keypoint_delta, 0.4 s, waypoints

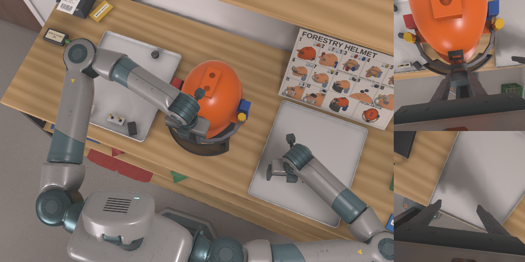R 225 1559 343, 0 100 0, 100 0 -7, 111. L -98 1410 452, 1 100 1, 94 0 -34, 48. Base. Camera 1657, -5 95 32, 100 6 0

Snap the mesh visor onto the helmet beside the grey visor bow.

R500500500 L500512499490500503509500497 B500500500
